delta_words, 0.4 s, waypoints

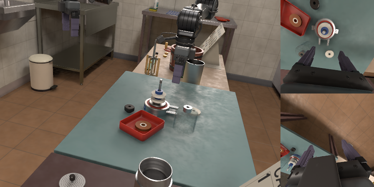R -269 252 1080, 0 100 0, -55 0 83, 94. L 184 337 903, 0 100 0, 28 0 96, 76. Camera 492, 5 43 90, 99 -12 0

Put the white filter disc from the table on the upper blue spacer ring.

R right 0 tipaway 0 L right 86 down 76 away 6 tipaway 0
